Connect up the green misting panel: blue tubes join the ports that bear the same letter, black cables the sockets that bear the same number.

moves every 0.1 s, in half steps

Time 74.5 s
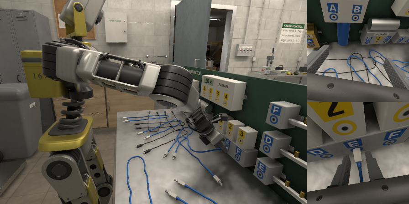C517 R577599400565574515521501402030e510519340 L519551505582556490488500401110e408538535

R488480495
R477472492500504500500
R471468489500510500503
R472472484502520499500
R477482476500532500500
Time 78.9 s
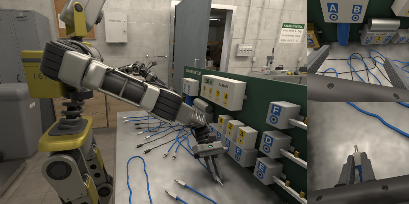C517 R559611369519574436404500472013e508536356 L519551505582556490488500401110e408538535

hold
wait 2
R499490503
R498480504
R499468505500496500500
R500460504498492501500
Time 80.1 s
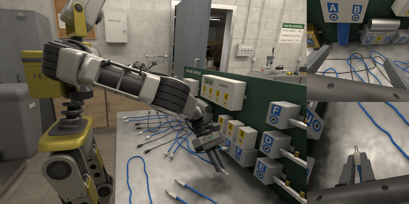C517 R562600367539574445418500443012e509525342 L519551505582556490488500401110e408538535

R518490478498442501500
R518490478499442503500
R518492478501444502500
R515492478500444500500
R516492479500442500500e468472435
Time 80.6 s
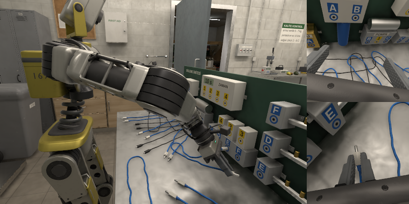C517 R567597361561574472459499409012e503519323 L519551505582556490488500401110e408538535

R514492480500442500500e466472441
R514492480502444499500e464476445
R513492483502446499500
R514494485501450502500
R523496492500460500500e486498483
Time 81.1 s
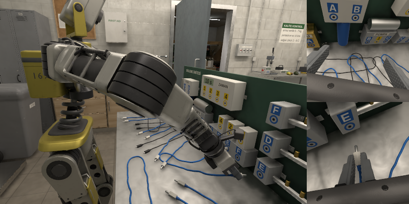C517 R570595357567574505508500400012e495513310 L519551505582556490488500401110e408538535

R530502497500472500500e500502500
R536506503500486500500
R538506506
R530504508
R519504505500500500500
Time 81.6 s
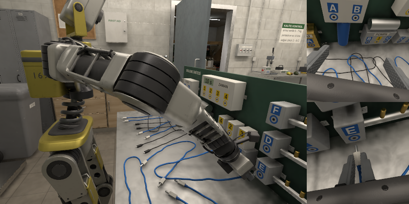C517 R579596357565574514521500402012e497513313 L519551505582556490488500401110e408538534

R510502501
hold
hold
hold
R505500501
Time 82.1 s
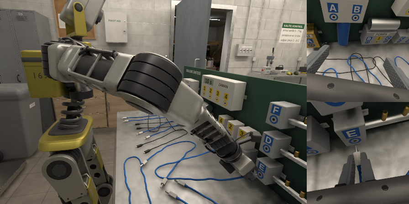C517 R580597357565574514521500402012e498513314 L519551505582556490488500401110e408538534

R513500502
R516500504
R515500503
R515500503e504508507
R513500502e503510505
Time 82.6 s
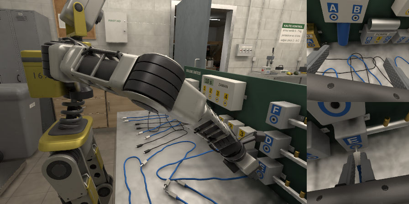C517 R584597358565574514521500402012e500514317 L519551505582556490488500401110e408538535

R508500502
hold
hold
R513498502501500497500
R521496504
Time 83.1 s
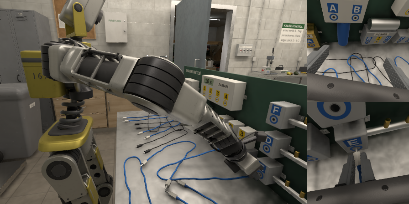C517 R585597358565574514521500402012e500515317 L519551505582556490488500401110e408538535

R525494507501500495500
R525492507
R530490508501500495500
R537490509502500492500
R541488511
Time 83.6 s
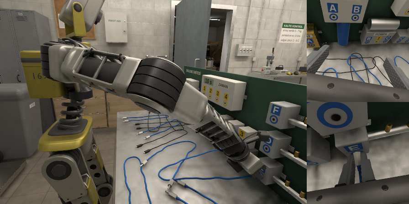C517 R587597359566574514521500402012e501515319 L518551505582556490488500401110e408538535

R541486511 L503502501
R542486513501500490500
R542486513503500489500
hold
hold
R530490508502500492500
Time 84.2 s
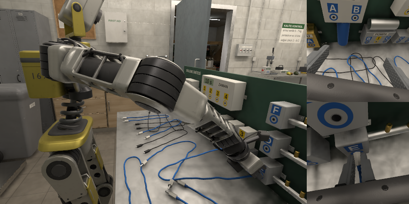C517 R587597359565574513521500402012e502515320 L518551505583556490488500401110e408538535

R517494506501500495500
R506498503499500498500
R495502499498500501500 L503502501
R495502499
R495502499501500502500
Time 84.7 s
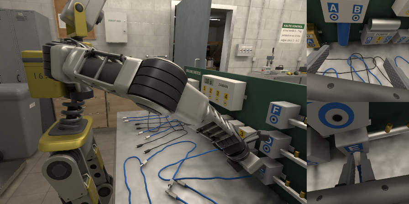C517 R587597359565575513521499402012e501515319 L519551505582556490488500401110e408538535

hold
hold
R500500500500500500500
hold
hold
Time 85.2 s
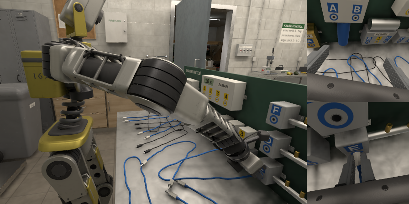C517 R587597359565574513521499402012e501515319 L519551505582556490488500401110e408538535

hold
R496500498500500500510 L497506483500506500500
R495502499498500501512 L492512466501516502492
L488522438502528503500
R499496503500500500507 L484532415501540506493
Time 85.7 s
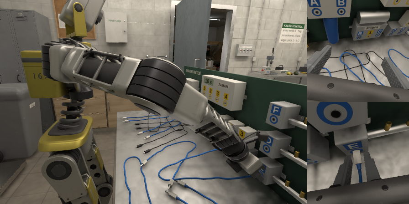C517 R586597359565575513521499402024e501515318 L517554498580557482477500403102e408538535

R496488500 L480540396501548506500
R485476497 L478542388503552505493
R467464491500498500500 L476542385503554505500
R454452487500496500503 L474544386504554507493
R438444480499492503500 L474544386506554506500
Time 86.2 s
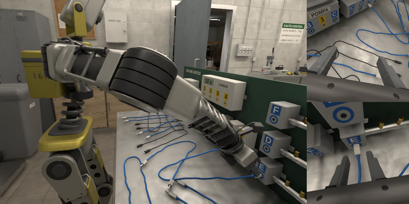C517 R578588357565575514523499403034e496511311 L511566465557563447432500427081e418545531

R425438474500488504500e436460433 L472544387505554504494
R415436468500484504500 L472544387505554504500
R411434465500482504504e399484428 L472544390506554503493
R408434463499480505500 L473544391506554503500
R408432463499480505503 L473542391506554503493
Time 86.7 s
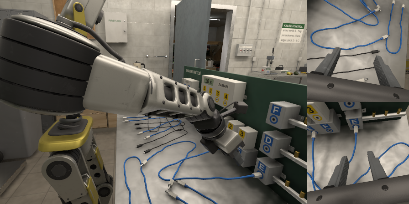C517 R555570347559577523537499407041e473505292 L504578435523568430405500469061e435557519

R408430463499480505500 L471542392508554502500
R408432463499480505500 L472542394507552501493
R408432463499480505500 L473542396507552501500
R410434464499480505504 L474542397507552501494
R416438465499480505500e409536499 L476540405506550499500
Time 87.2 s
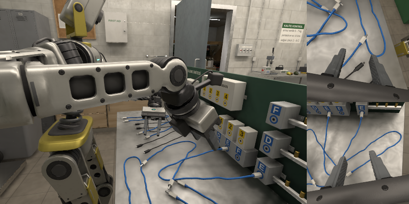C517 R531552337551580531553499415045e443512284 L497590407488572432402500518048e455562499

R425444469499482505500e426534503 L479536418505544497500
R443458477499486503500e451526507 L484526440503532498500
R463472487499492503500e471518505 L490516462503520498500
R483486494499496503500e487506501 L496508481502510499500
L499504494500502500497
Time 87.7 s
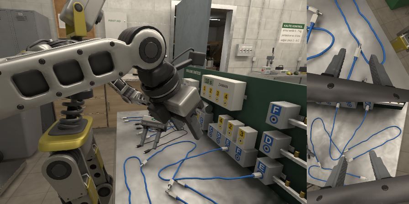C517 R520544333547581535560500420045e431518286 L494595395474575439408500540048e464561485

L500500500500500500497
R500500500
hold
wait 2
L499512494500504500494
L496528489500510500482
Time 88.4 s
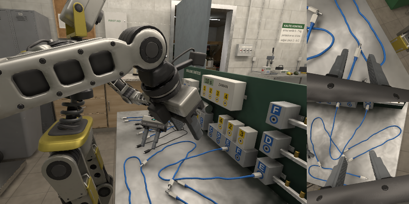C517 R520544333547581535560500420045e431518285 L494596395473575439409500540039e464562484

L490546483498516501500
L488558479499520503496
L489556481500516500500
L492544486500510500500
L493530492
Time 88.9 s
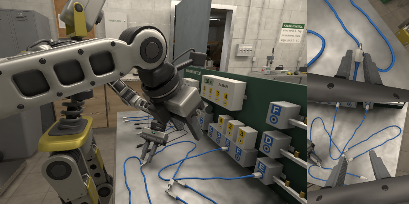C517 R520544333547581535560500420045e431518285 L492608390465574443415500552023e464563476

L497516495
L499508498
hold
L500502500502500499477
hold
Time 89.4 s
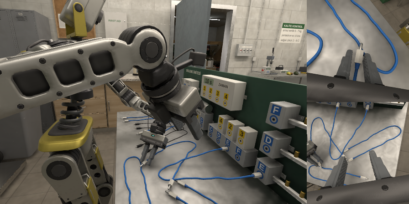C517 R520544333547581535560500420045e431518285 L491611389464574443415500553014e464563475

hold
hold
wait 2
L502490503
L503480505
L508466514500498500500
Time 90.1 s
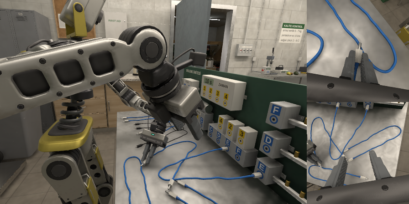C517 R520544333547581535560500420045e431518285 L492609390464574443415500553012e465563476

L511456524498494501500e499496526
L518452543498488501500
L523454561500482500500
L531460579500474500500
L535466590500470500500
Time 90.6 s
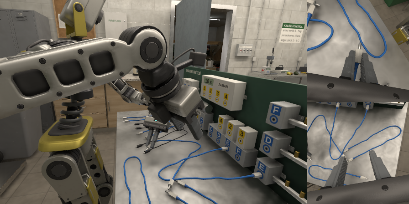C517 R520544333547581535560500420045e431518285 L496598401471574440410500543012e462561489

L536468595500468500500
L537470597500466500500
L537474594500464500500
L538476591500460500500
L541482585500454500500e455492551
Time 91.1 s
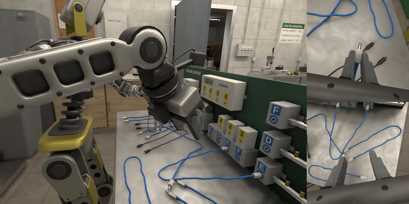C517 R520544333547581535560500420045e431518285 L506590428494574433400500509012e453557509

L545488578500448500500
L547492575500444500500
L547494575500442500500
L547496575500440500500
L546496573500440500500
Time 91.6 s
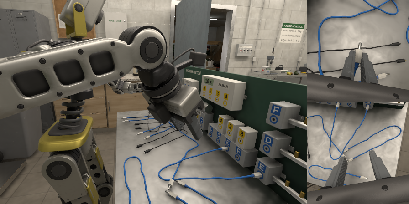C517 R520544333547581535560500420045e431518285 L518587449528574439409500458012e441555518

L547496566500440500500
L548500556500440500500
L548506535500440500500
L549510513500440500500
L549514493500440500500
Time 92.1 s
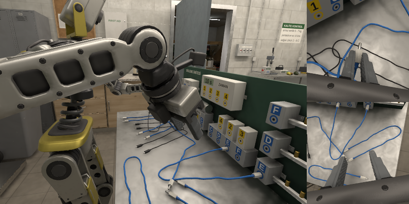C517 R520544333547581535560500420045e431518285 L531588461556574462444500417012e438558517

L549518481501440502500
L544518480501444502500
L538514483500450500500
L535512480500456500500e554482478
L531512482500462500500e584430526
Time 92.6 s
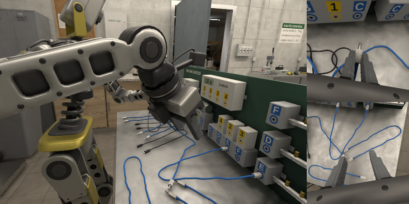C517 R520544333547581535560500420045e431518285 L542592456566575492489499401012e448565502

L531512494502464499500e591412531
L530516497500466500500e578430504
L537512497498468501500e562458476
L542512497498474501500e548476463
L544512500500484500500e539476471
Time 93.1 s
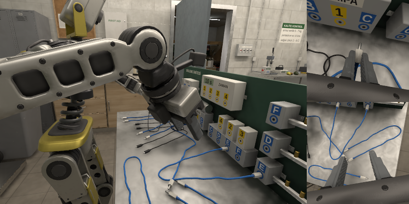C517 R520544333547581535560500420045e431518285 L552595454566574512519500402012e467549501

L540508505e530474483
L531506506e520478491
L519504505e511484496
L508502502
hold
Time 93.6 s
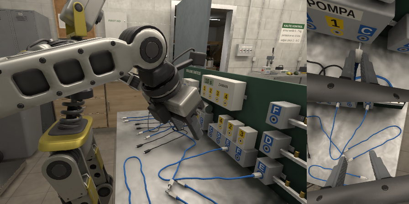C517 R520544333547581535560500420045e431518285 L559597456566574514521500402012e473544498

hold
L500500500
L506500499
L513500499501500502500
L518498499
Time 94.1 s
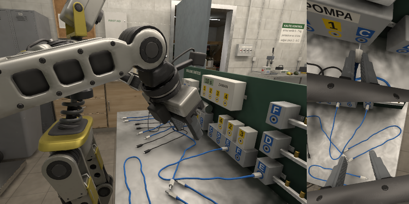C517 R520544333547581535560500420045e431518285 L561597455565575514521500402012e473544497

L517500502
L515500503
L514500504
L508498502
hold
hold
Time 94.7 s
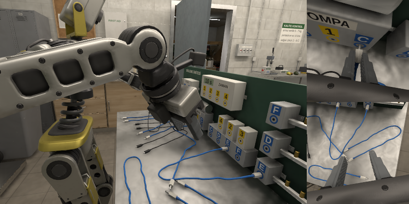C517 R520544333547581535560500420045e431518285 L563597456565575514521500402012e475543495

L512496505
L517496506500500496500
L521496509
L522494510501498495500e510488497
L526494513e514482497
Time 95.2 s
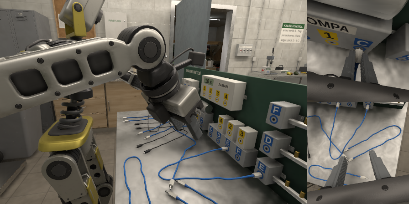C517 R520544333547581535560500420045e431518285 L565597456565575514521500402012e476542494

L531492514502498492500e511482496
L532492516
L536490519504498491500
hold
R504504500 L538490518503498489500
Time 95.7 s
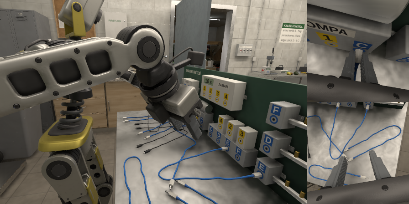C517 R520544333547581535560500420045e431518285 L566597456564576514521500402012e477540494

R504502500
hold
L535492517
L526494513502498492500
L516496507501500495500
L505498501501500497500
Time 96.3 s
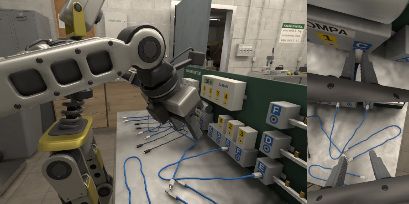C517 R520544332547581535560500420045e431518286 L566597456564576514521500402012e477540494

L495500499500500500500
R501500502 L494502497
hold
hold
L494502497499500503500
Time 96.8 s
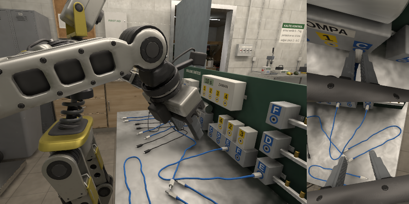C517 R520544333547581535560500420045e431518286 L566597456564575514521500402012e477540494

hold
hold
L500500500500500500500
hold
hold
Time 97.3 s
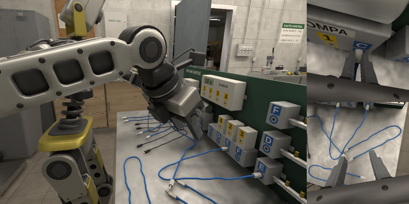C517 R520544333547581535560500420045e431518285 L566597456564576514522500402012e477540494

hold
L497500499500500500510
L495502499500500500512
L495500499
L498498501500500500506
L495488499
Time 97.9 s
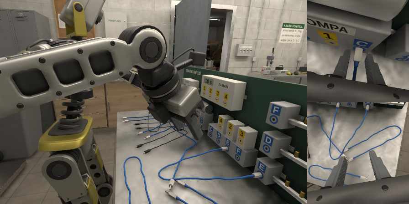C517 R520544333547581535560500420045e431518285 L565597456564576514522500402030e477540494

L486480496
L476470491501506502500
L469468486500512504500
L468472472499524507500
L471484461499536510503
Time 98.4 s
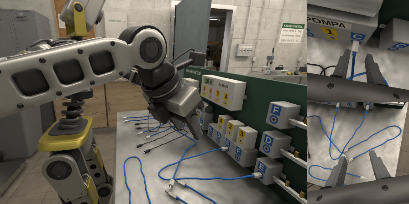C517 R520544333547581535560500420045e431518285 L559590452563577508512501401030e475538500

L475496452499548514500
L476504449500554516500
L477506447503558517500
L477506447504560516500
L477504447506560515500
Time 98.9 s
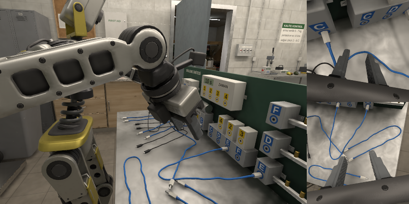C517 R520544333547581535560500420045e431518285 L553590439548586481464500407033e477534501

L476506449509558516500
L474506450511558515500
L474506450510560513500
L473506453511560512500
L474504455515560510500
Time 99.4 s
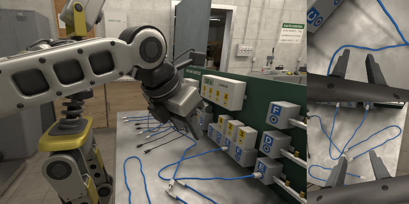C517 R520544333547581535560500420045e431518285 L546592426523593470421500439033e482531492

L474504455516560507500
L475504457515558505503
L478504457516558504500
L478504457516558504500
L478504457517560502500
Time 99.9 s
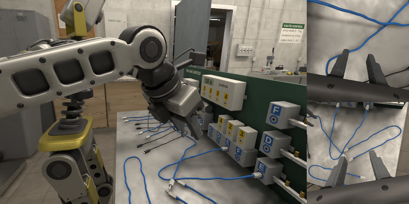C517 R520544333547581535560500420045e431518285 L540593414502597477401500489036e487528476

L479504459516558500500
L481504463514554497500
L484504468514548497500
L489502476510536497500
L493500483505524497500
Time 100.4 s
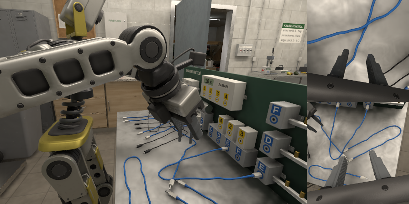C517 R520544333547581535560500420045e431518285 L535594404496599490406500534036e488526461

hold
hold
L500502500500500500500
hold
L500502500500500500496
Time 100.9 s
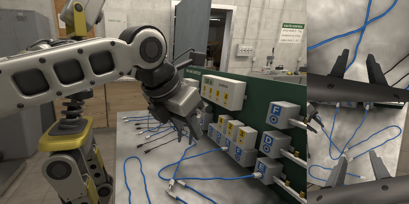C517 R520544333547581535560500420045e431518285 L535594403497600492408500539036e488526460

L501512502
L502526503500500500488
L504544507
L505556509502500499495
L502558508
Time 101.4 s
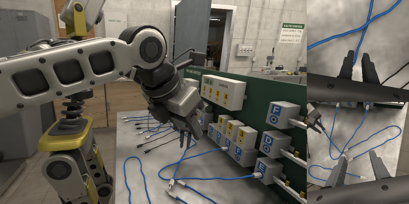C517 R520544333547581535560500420045e431518285 L535602405497600492408500539017e486530457

L503550505
L502538503500500500500
L501528502
L500518500
L500512500
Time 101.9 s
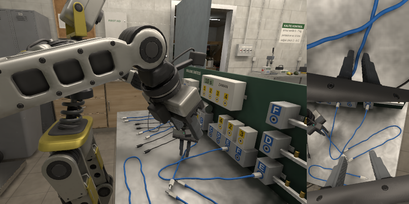C517 R520544333547581535560500420045e431518285 L536612406497600492408500539017e484534452

hold
hold
L500500500500500500483
hold
hold
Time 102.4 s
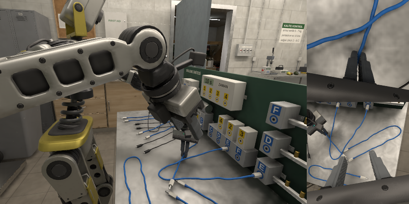C517 R520544333547581535560500420045e431518285 L536613406497600492408500539004e483534452

hold
hold
hold
L500496504500498500500
L499490514500494500500
L495486535500486500500
